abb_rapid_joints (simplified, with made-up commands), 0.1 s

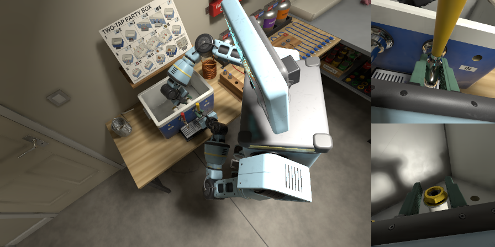R joints 112 23 -125 82 108 -90 -84, 454 -236 149, -34 -36 -87, -61 -62 50, 42. L joints 44 11 -79 117 -16 -62 -129, 363 -144 163, 69 -63 -36, -68 -73 -2, 23. Torso joints 497. Base. Camera 175 386 1079, 24 -42 -87, -96 -22 -16
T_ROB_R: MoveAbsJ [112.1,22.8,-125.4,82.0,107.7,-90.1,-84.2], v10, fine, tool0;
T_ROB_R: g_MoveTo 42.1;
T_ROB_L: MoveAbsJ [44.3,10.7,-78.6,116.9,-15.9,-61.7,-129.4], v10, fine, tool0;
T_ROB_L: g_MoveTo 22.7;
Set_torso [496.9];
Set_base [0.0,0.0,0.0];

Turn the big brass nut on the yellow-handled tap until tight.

T_ROB_R: MoveAbsJ [112.1,23.1,-125.3,82.1,107.7,-89.9,-84.3], v20, fine, tool0;
T_ROB_L: MoveAbsJ [44.3,10.8,-78.6,116.9,-16.0,-61.4,-129.3], v10, fine, tool0;
T_ROB_L: g_MoveTo 0.0;
Set_base [0.0,-0.1,0.0];
